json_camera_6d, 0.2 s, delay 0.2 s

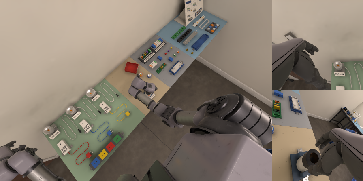R 115 -8 939, 0 36 93, 100 -9 3, 62, tips 15 10 125, 24 86 126, 5 88 125, -11 40 65, -27 38 59. L -599 302 565, -12 22 97, 96 29 5, 96, tips 15 12 123, 26 -105 124, 5 -106 125, -16 -106 122, -40 -102 103. Base. Camera 998, 0 -36 -93
{"right": {"position": [0.115, -0.008, 0.939], "rotation": [-0.092, -0.929, 0.359, 0.996, -0.087, 0.032], "gripper": 0.062, "thumb": [0.015, 0.010, 0.125], "index": [0.024, 0.086, 0.126], "middle": [0.005, 0.088, 0.125], "ring": [-0.011, 0.040, 0.065], "little": [-0.027, 0.038, 0.059]}, "left": {"position": [-0.599, 0.302, 0.565], "rotation": [0.269, -0.932, 0.243, 0.956, 0.290, 0.051], "gripper": 0.096, "thumb": [0.015, 0.012, 0.123], "index": [0.026, -0.105, 0.124], "middle": [0.005, -0.106, 0.125], "ring": [-0.016, -0.106, 0.122], "little": [-0.040, -0.102, 0.103]}, "base": [0.000, 0.000, 0.000]}

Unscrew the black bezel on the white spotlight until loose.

{"right": {"position": [0.116, -0.001, 0.958], "rotation": [0.180, -0.917, 0.355, 0.984, 0.167, -0.067], "gripper": 0.058, "thumb": [0.015, 0.013, 0.124], "index": [0.024, 0.083, 0.126], "middle": [0.005, 0.083, 0.125], "ring": [-0.011, 0.040, 0.066], "little": [-0.027, 0.038, 0.060]}, "left": {"position": [-0.599, 0.302, 0.565], "rotation": [0.269, -0.932, 0.243, 0.956, 0.290, 0.051], "gripper": 0.096, "thumb": [0.015, 0.012, 0.123], "index": [0.026, -0.105, 0.124], "middle": [0.005, -0.106, 0.125], "ring": [-0.016, -0.106, 0.122], "little": [-0.040, -0.102, 0.103]}, "base": [0.000, 0.000, 0.000]}
